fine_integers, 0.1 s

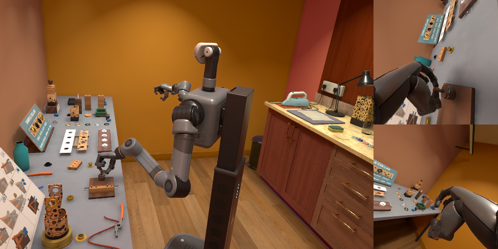R 529 -396 308, 57 -9 -82, 81 -14 57, 16, tips 17 24 108, 26 69 109, 6 44 75, -13 40 67. L 482 274 59, 22 46 -86, -97 8 -21, 1, tips 17 -32 107, 25 -55 109, 6 -44 65, -13 -42 59. Base. Camera -357 1269 809, 35 -87 -34, -91 -40 9
52881,-39637,30754,20112,16948,5423,1611,1739,2363,10751,2595,6872,10920,560,4377,7475,-1307,3991,6666,48202,27429,5907,-18336,18788,2449,131,1674,-3179,10748,2466,-5519,10924,560,-4399,6507,-1342,-4181,5854,0,0,0

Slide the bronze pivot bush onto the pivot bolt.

52884,-39641,30756,20110,16946,5423,1587,1742,2389,10824,2646,6872,10917,560,4398,7446,-1327,3989,6678,48211,27426,4999,-18332,18792,2451,49,1764,-3555,10625,2421,-5149,10730,560,-4399,6586,-1327,-4147,5871,23,0,-1
